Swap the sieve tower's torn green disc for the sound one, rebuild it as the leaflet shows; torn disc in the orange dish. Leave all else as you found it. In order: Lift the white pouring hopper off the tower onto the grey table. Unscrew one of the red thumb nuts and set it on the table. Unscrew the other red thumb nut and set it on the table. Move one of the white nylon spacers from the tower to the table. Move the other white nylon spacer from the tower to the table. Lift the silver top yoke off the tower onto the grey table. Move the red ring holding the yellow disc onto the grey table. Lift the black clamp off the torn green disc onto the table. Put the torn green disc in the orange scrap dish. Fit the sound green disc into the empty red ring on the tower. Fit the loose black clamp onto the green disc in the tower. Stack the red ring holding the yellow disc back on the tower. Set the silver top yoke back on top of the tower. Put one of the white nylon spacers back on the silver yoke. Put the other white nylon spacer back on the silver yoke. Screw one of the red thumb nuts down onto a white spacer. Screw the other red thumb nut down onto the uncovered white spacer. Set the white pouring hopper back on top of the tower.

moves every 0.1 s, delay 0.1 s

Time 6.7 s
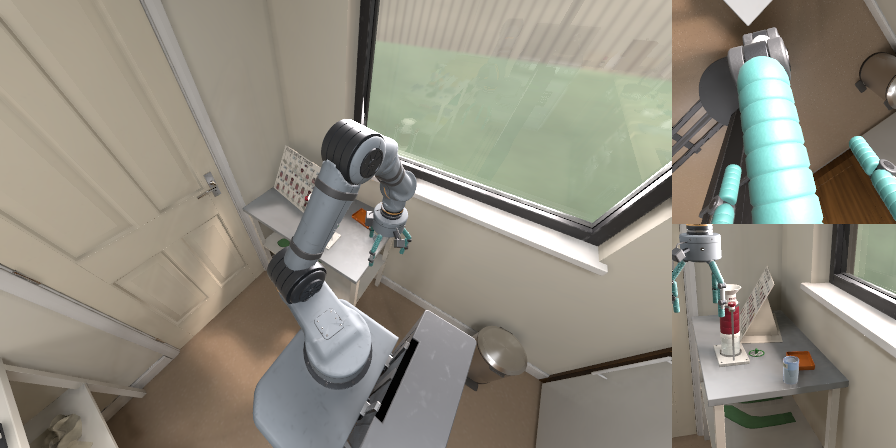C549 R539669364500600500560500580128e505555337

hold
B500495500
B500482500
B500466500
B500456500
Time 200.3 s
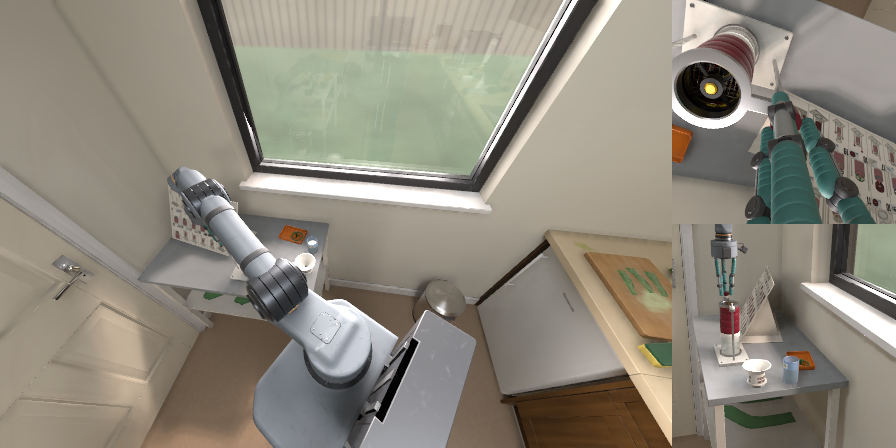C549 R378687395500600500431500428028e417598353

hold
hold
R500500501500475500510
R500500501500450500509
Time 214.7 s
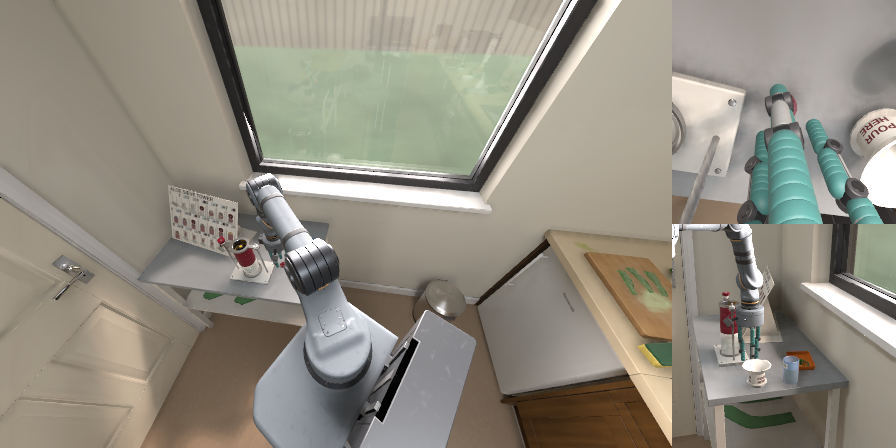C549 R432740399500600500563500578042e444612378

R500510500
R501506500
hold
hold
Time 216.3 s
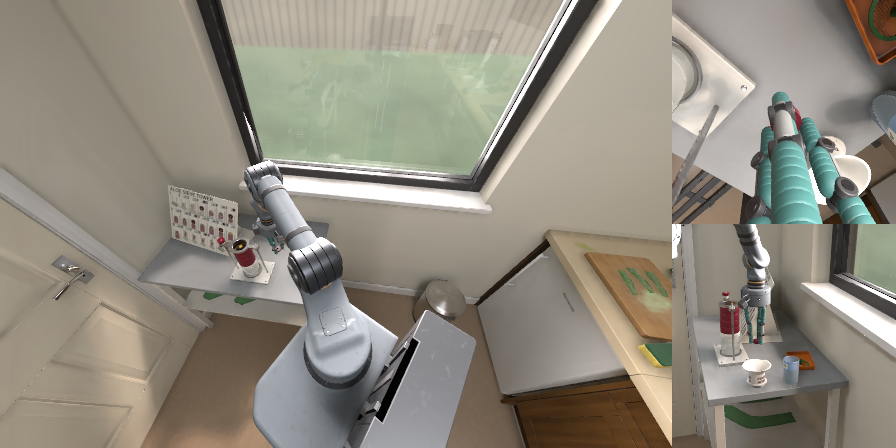C549 R429719407499600500512500599027e447598376

R491446501500464499500
R490446497499464500500
R490447493499464500500
R489448488500463499500
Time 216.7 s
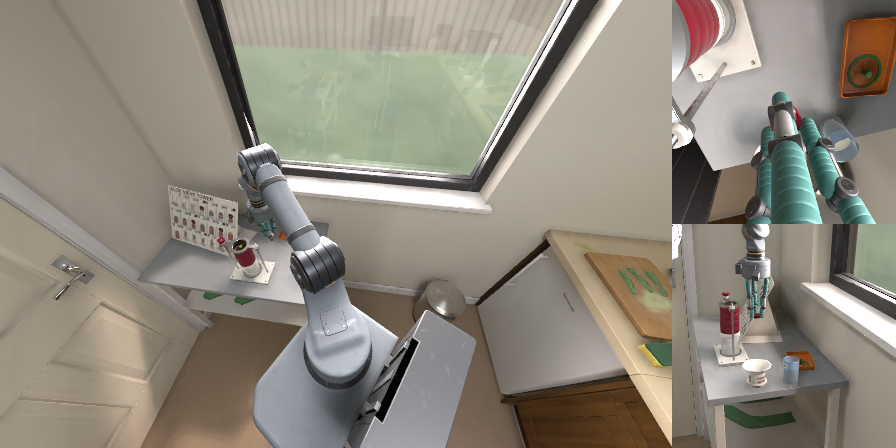C549 R425692408499600500452499588027e451579368

R487452482500463499500
R485467470499463499500
R484485461499464500500
R487505465499469500500
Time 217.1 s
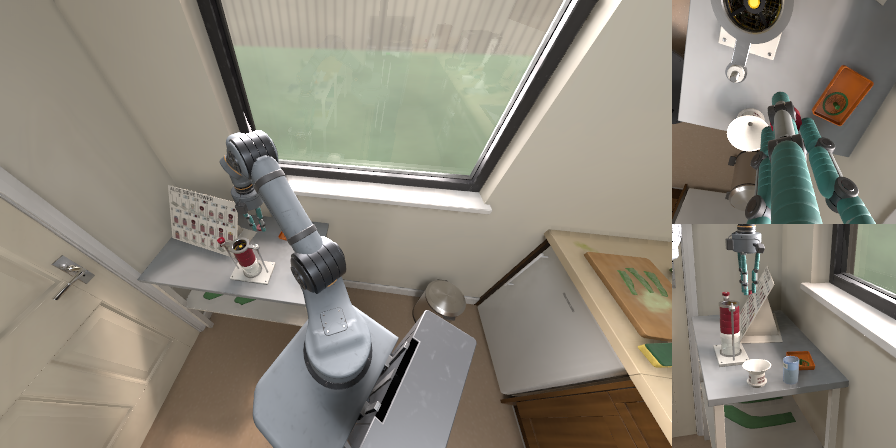C549 R419675398500600501413500550027e450568358

R492517475499477500500
R496519487499488500500
R499516496
hold
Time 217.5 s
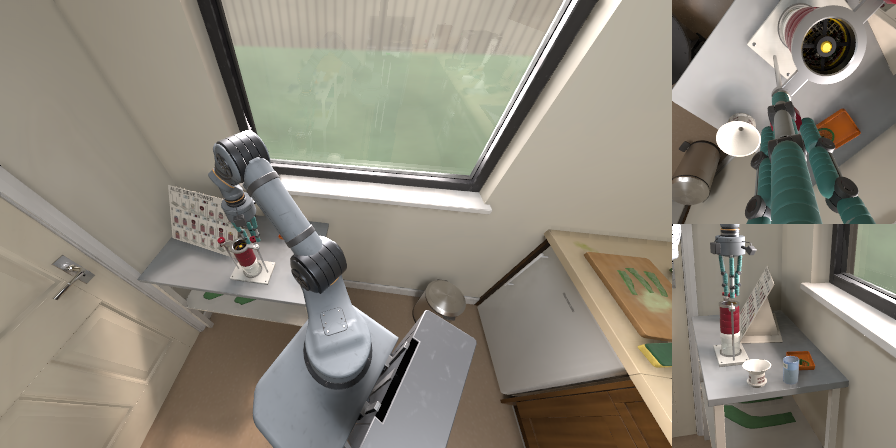C549 R415680389500600500403500523027e448569356

R500502500
hold
hold
R500502500500488500500
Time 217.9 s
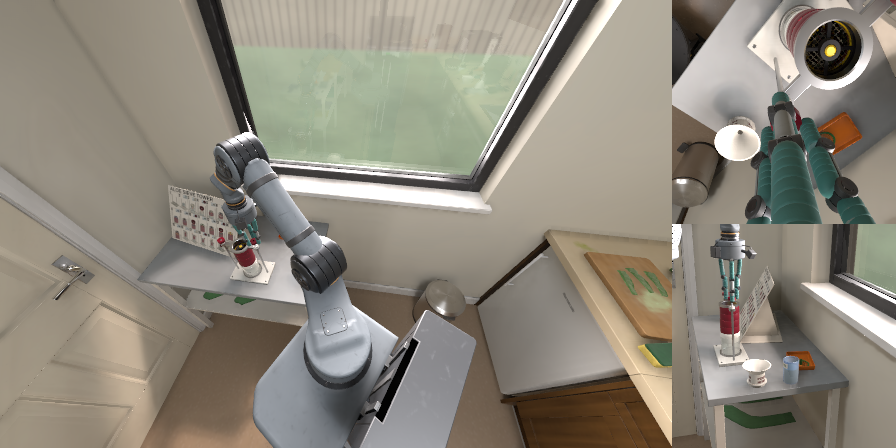C549 R415682389500600500403500523027e447570357

R499503500500478500500
R499506500500484500500
R500508500
R500508500
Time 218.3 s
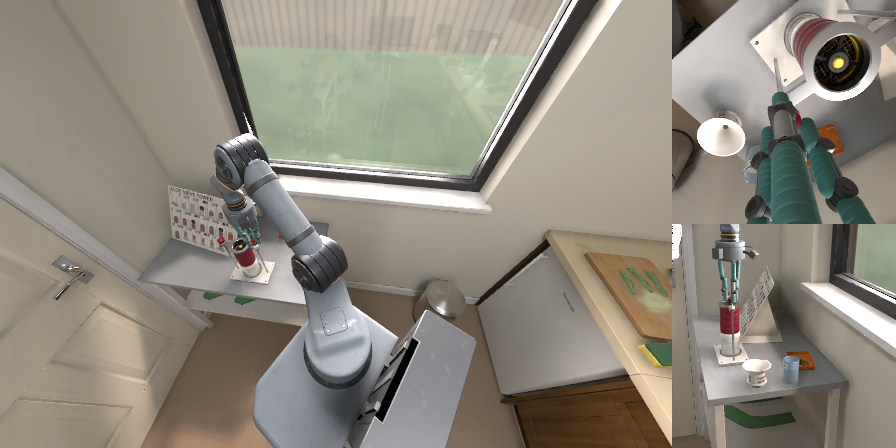C549 R415684388500600499400500503027e446571357

R500508500
R500505500
R500503500500504500500
R500503500500523500500
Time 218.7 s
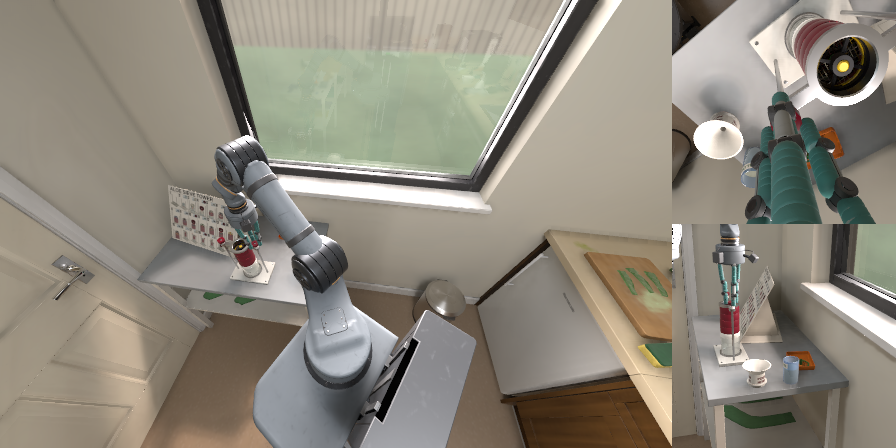C549 R415686389500600500400500502027e446573358

R500503500500544500500
R500503500500554500500
R500503500500556500500
R500503500500556500500
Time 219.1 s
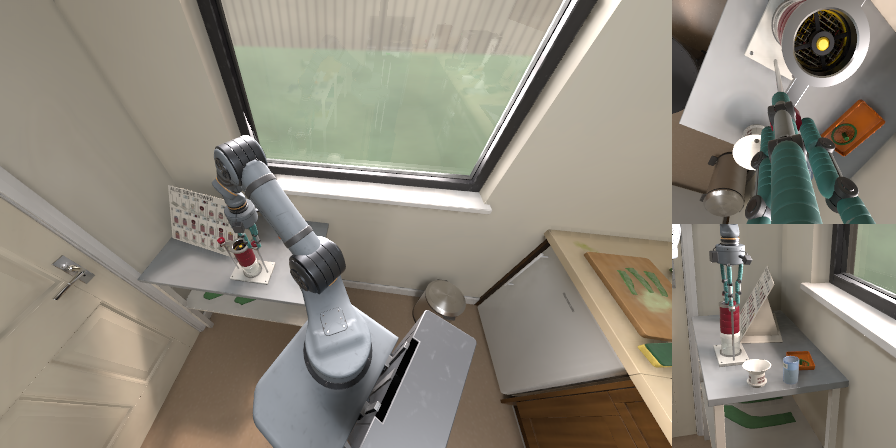C549 R415686389500600500415500553027e445572358

R500503500500556500500e499501501
R500503500500556500500
R500503500500557500500
R500503500499556499500
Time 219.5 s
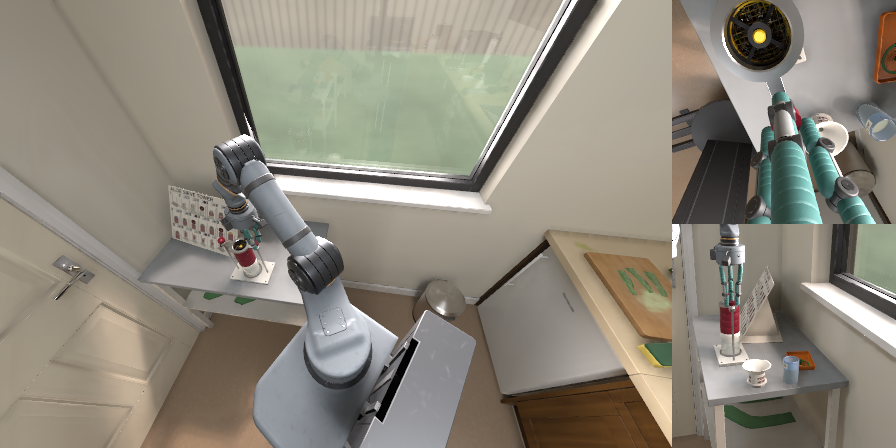C549 R415687389500600500493500600027e444572358

R500503500499556499500
R500503500500556500500
R500502500500556500500
R500502500499556500500
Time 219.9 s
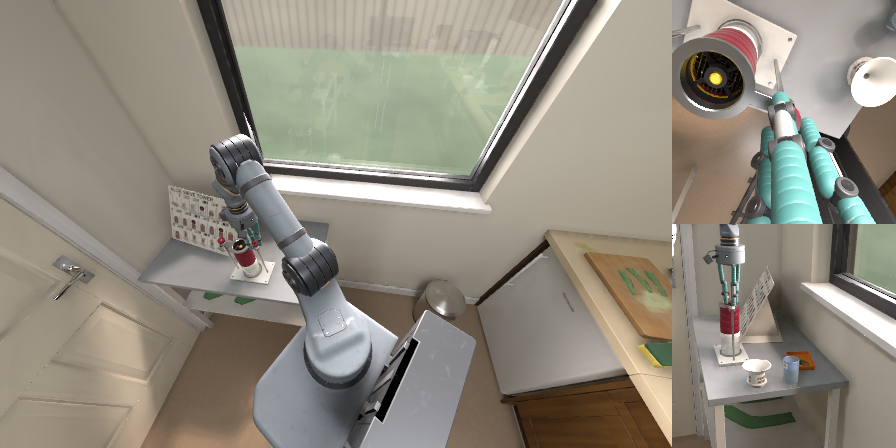C549 R415687389500600501561500579027e443571358

R500502500499556500500
R501502500499556500500
R501502500499556500500
R501502500499556500500
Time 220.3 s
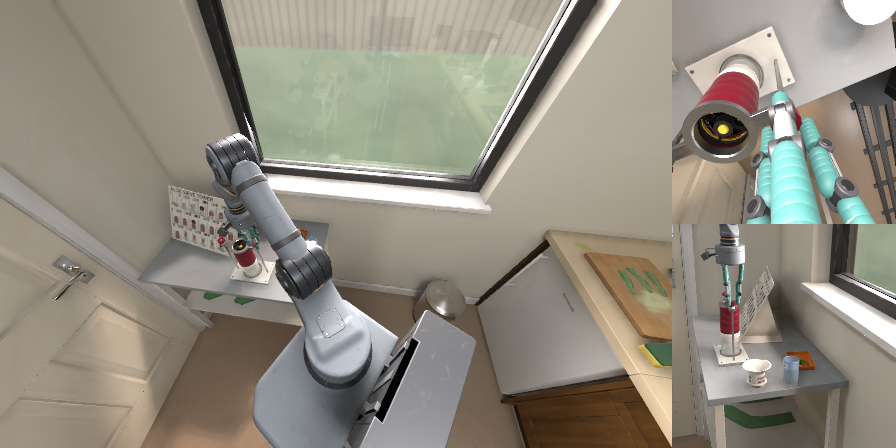C549 R415687389500600501600500497027e441570357

R501502500499556500500
R501502500499556500500
R501502501499556500500
R501502501499555500500
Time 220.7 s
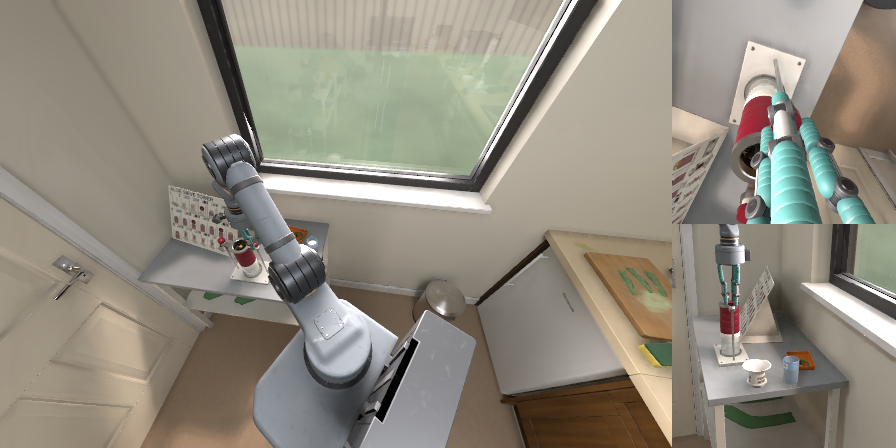C549 R415687389500600501572500431027e440570356

R501502501499556500500
R501502501499556500500
R501502501500556500500
R501502501500556500500
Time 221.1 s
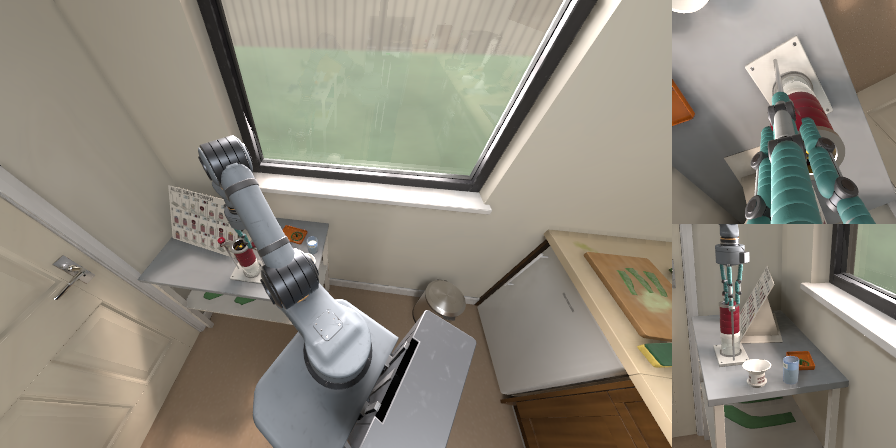C549 R415687389500600500498500400027e438570355

R501502501499552500500
R501502501500533500500e501501502
R501502501500513500500
hold
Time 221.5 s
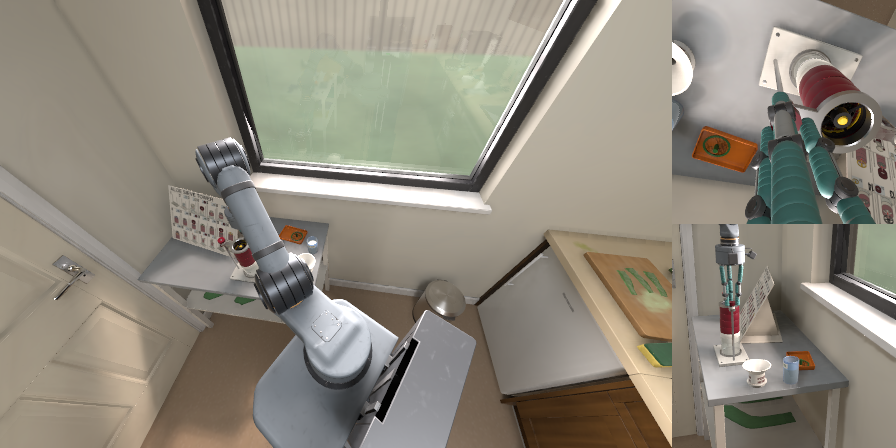C548 R415687389500600500435501424027e438571354

hold
R501501501500477500510
R501500501500454500500
R501500501500446500500
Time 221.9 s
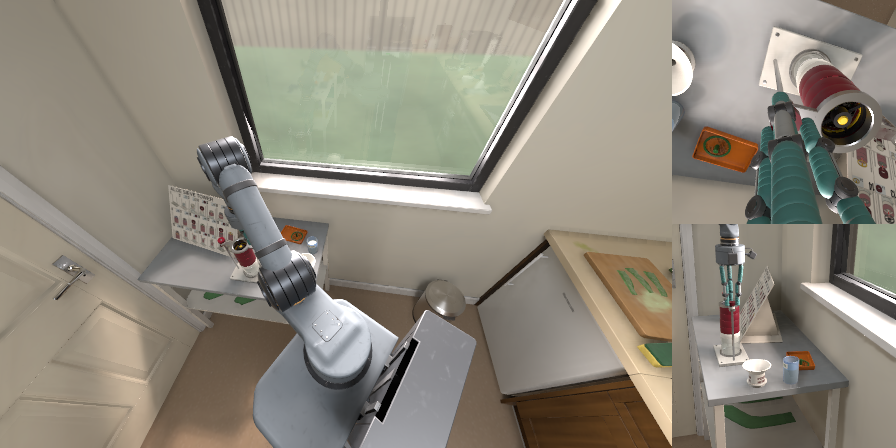C549 R415687389500600500444500417028e438570355

R500500500500444501500
R500500499500444501500
R500500499500445500500
R500500500500445500500
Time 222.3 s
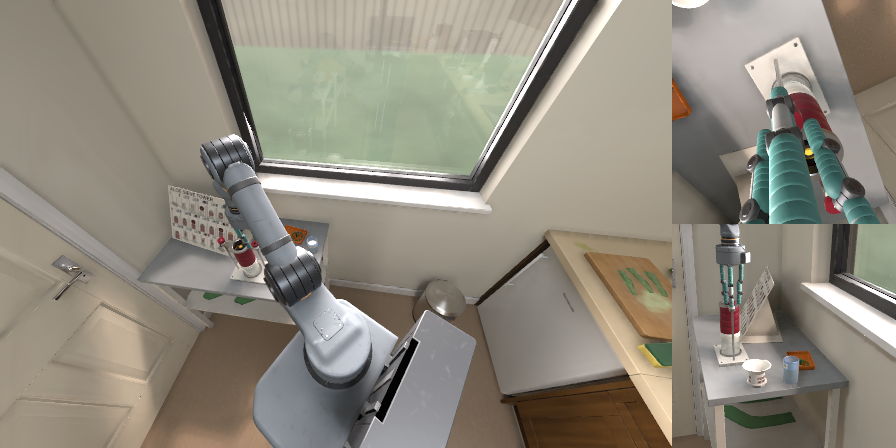C549 R415687389500600500533500406037e440570356

R500500500500445500500
R500500500500445500500
R500500500500445500500
R500500500499445500500
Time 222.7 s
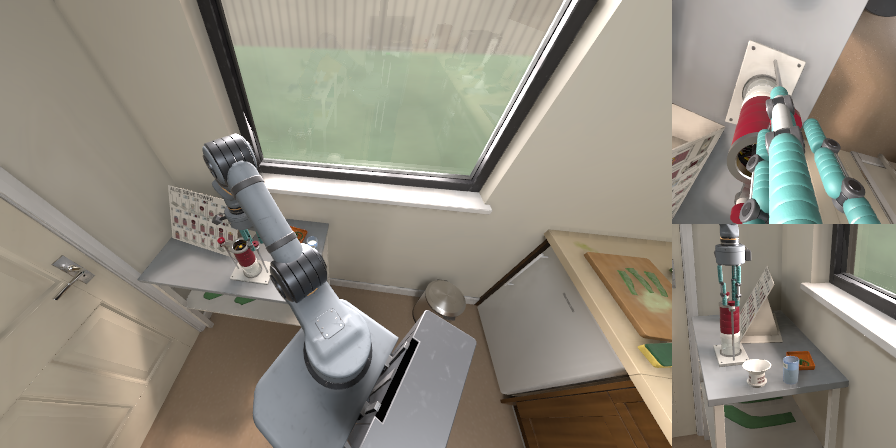C549 R415687389500600501592500462037e441570356

R500500500499446500500
R500500500500445501500
R500500500500445501500
R500500500500445500500
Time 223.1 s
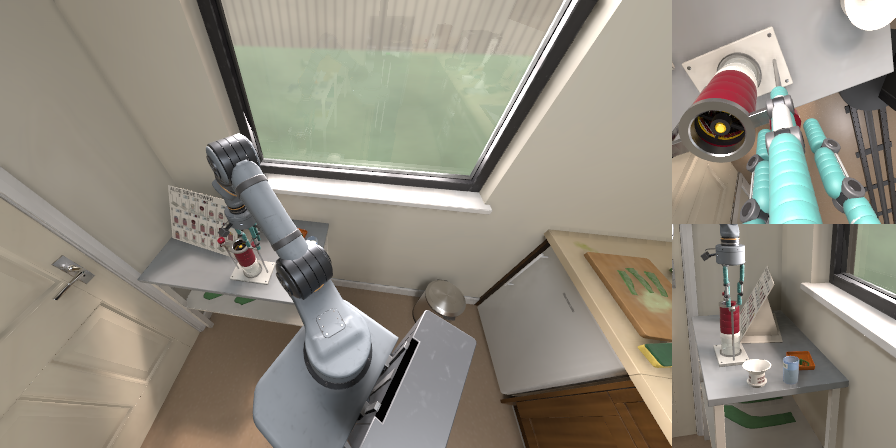C549 R416687388500600500591500542037e442571357

R500500500500445500500
R500500500500445500500
R500500500500446500500
R500500500500446500500
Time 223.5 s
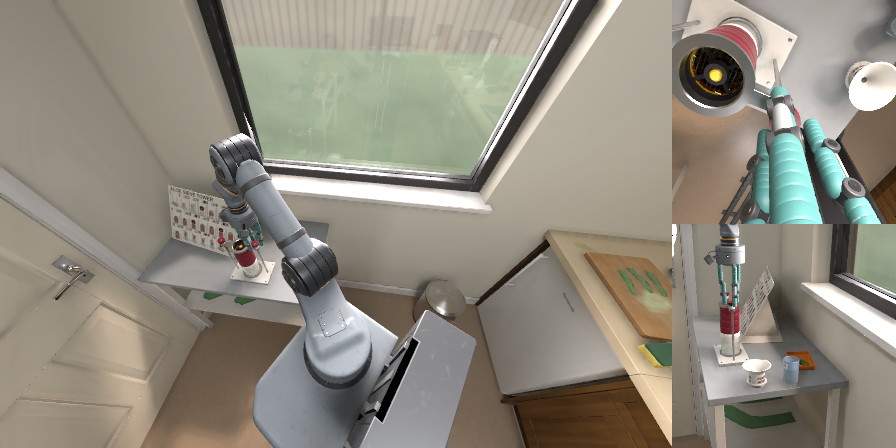C549 R415687388500600500529500596037e443571357

R500500501500445500500
R500500500500444500500
R500500500499445500500
R500500500499446500500
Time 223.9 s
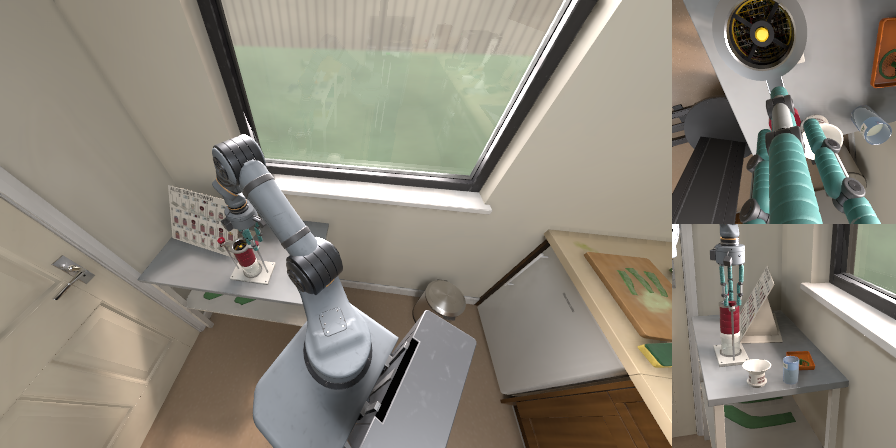C549 R415687389500600501458500591037e444572358

R500500500500445501500
R500500500500445501500
R500500500500453500485
R500500500500491500500
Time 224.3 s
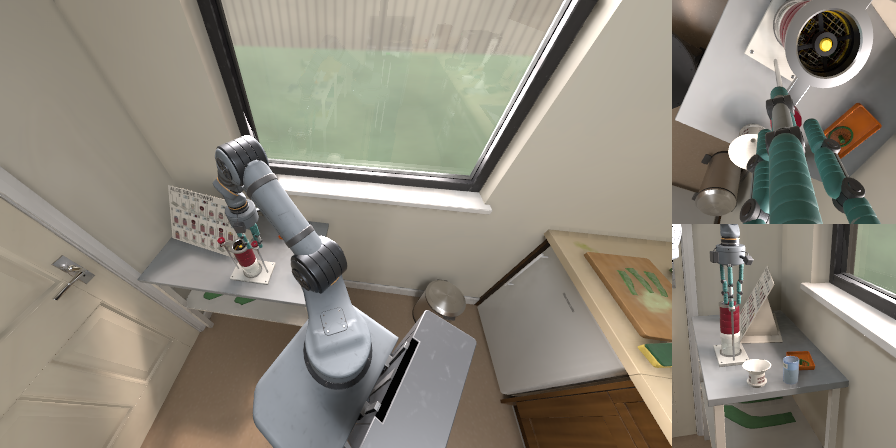C549 R415687389500600500405500530037e446572358

R499500500500532500500
R500500500500551500500
R500500500500556499500
R501500500500555499500
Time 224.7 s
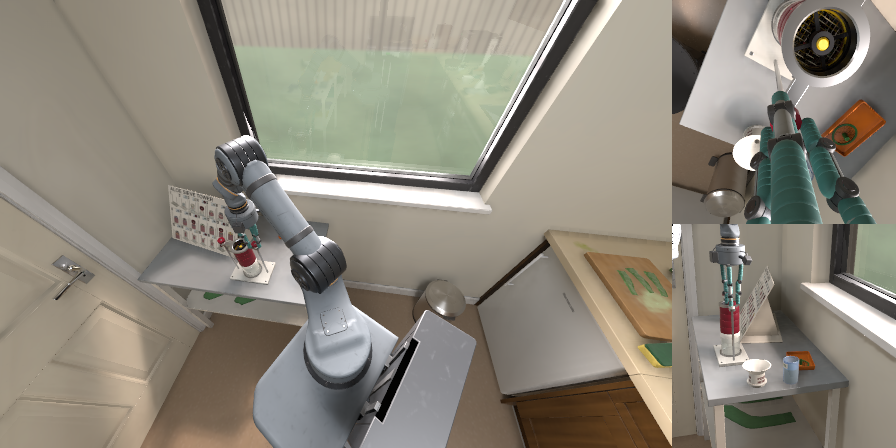C549 R415687389500600500416500554029e445572358

R501500500500555500500
R501500500500556500490e501501501
R501500500500555500500
R501500500500555500500
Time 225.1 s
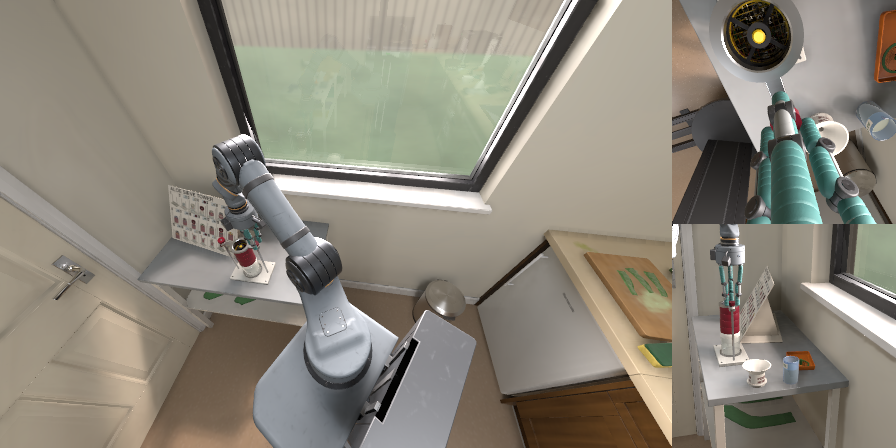C549 R415687389500600500493500600028e445572358

R501500500499556500500
R501500500500556500500
R501500500500556500500
R501500500499555500500
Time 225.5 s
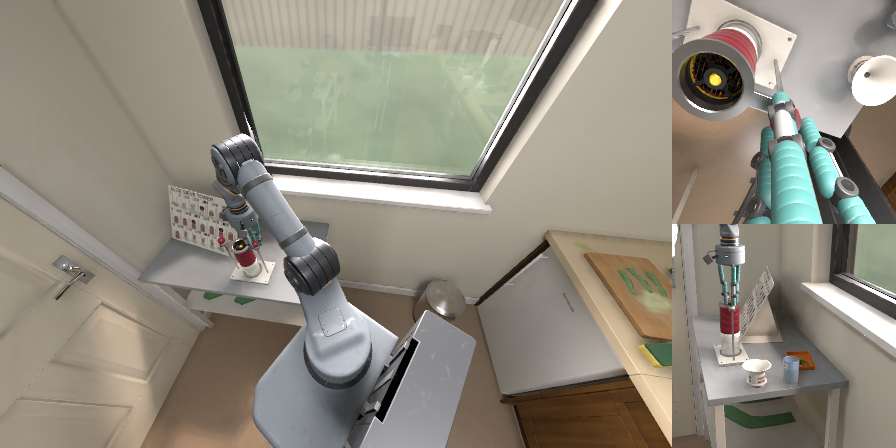C549 R415687389500600501562500578028e444571357

R501500501499555500500
R501500501499554500500
R501500501499555500500
R501500501499555500500
